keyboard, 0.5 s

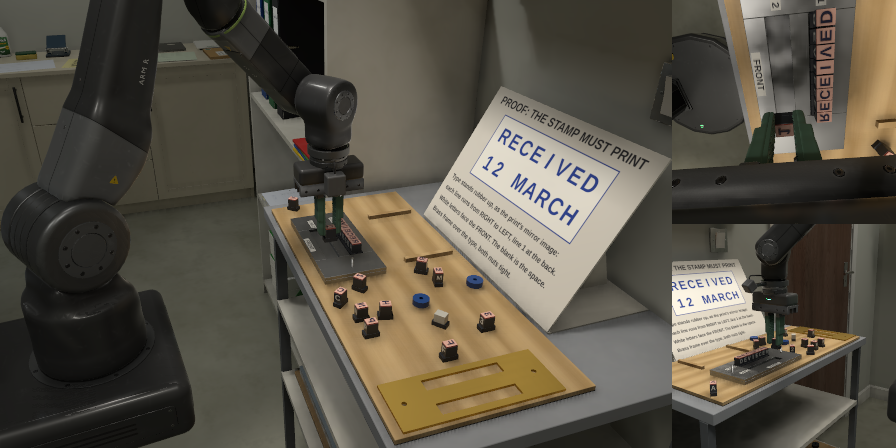R -13 476 906, 0 100 0, 95 0 31, 17. Base. Camera 554, 0 46 89, 100 0 0

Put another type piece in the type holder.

> d5 f24 s2 k2 j7 x5
